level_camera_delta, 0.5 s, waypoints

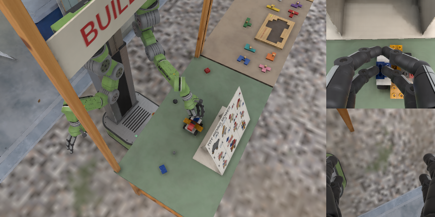R -448 1244 475, -1 94 -35, -73 -24 -63, 126, tips 18 -74 147, 18 74 147, -18 74 147, -18 -74 147. L 214 1276 661, 50 79 -34, -56 0 -83, 0, tips 18 8 146, 18 -5 146, -18 -9 147, -18 9 147. Base. Camera 1387, 0 87 48, 100 0 0

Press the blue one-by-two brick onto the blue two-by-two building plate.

R501500500 L502509498503500504500t500498499i500505498m500506497r500493497 B500501500
